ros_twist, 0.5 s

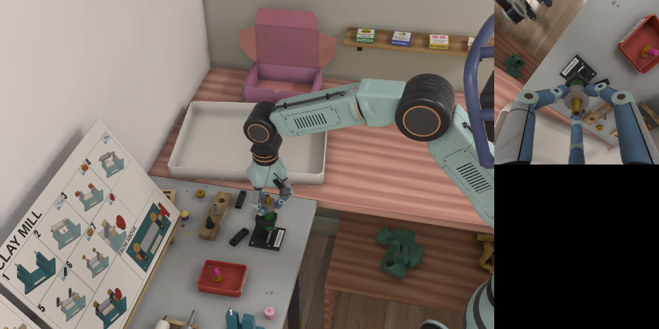R 534 98 127, 1 0 -100, 89 46 1, 31, tips 0 -23 145, 20 12 146, -21 12 146. Base. Camera -33 1001 1196, 42 -62 -66, -86 -51 -7

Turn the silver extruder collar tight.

twist: {linear: {x: -0.001, y: 0.000, z: 0.000}, angular: {x: 0.01, y: 0.01, z: -1.94}}
gripper: {position: 0.016}
thumb: {thumb_x: 0.000, thumb_y: 0.000, thumb_z: 0.000}
index: {index_x: 0.000, index_y: 0.000, index_z: 0.000}
middle: {middle_x: 0.000, middle_y: 0.000, middle_z: 0.000}
cmd_vel: {linear: {x: 0.000, y: 0.000}, angular: {z: 0.000}}
